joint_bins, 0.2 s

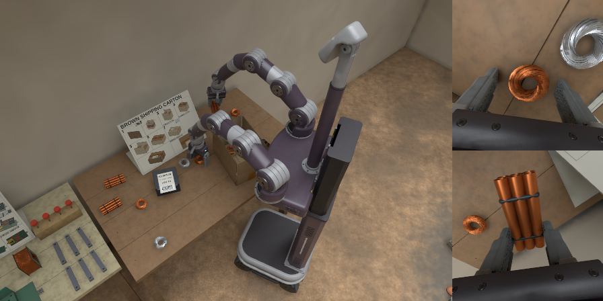R joints 10 48 9 83 -2 29 43, 570 -286 159, 20 -5 -98, 77 63 12, 45. L joints -22 68 11 66 0 35 -77, 516 6 20, -1 0 -100, 99 -15 -1, 85. Torso joints 772. Base. Camera -106 933 1494, 28 -55 -78, -90 -44 -1

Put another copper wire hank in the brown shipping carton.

120 99 130 154 124 136 133 100 128 130 128 127 127 127 129 135 128 128 128 128
